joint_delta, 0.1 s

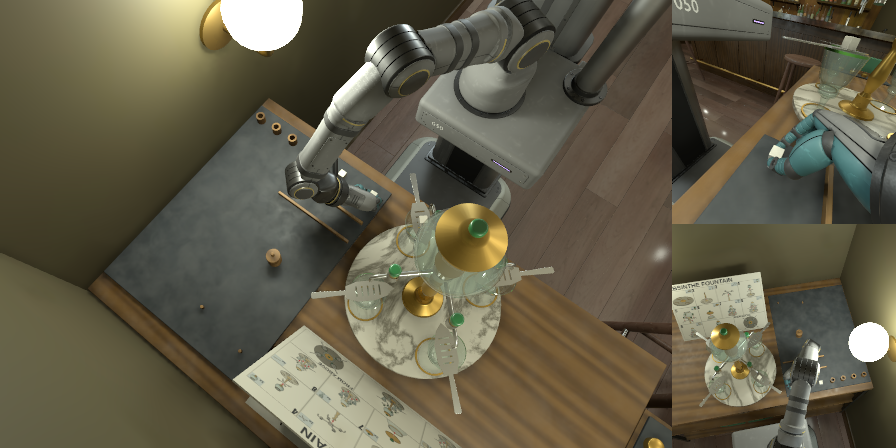R joints 24 66 -1 83 22 76 -120, 341 -84 22, -55 -1 -84, -3 100 0, 5, tips 13 25 104, 14 50 106, 5 36 56. Torso joints 587. Base. Camera 743 117 1044, -27 -21 -94, -60 80 0

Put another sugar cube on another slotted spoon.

R499492499506501502500495t501508498i501493498m500500499 B500500500
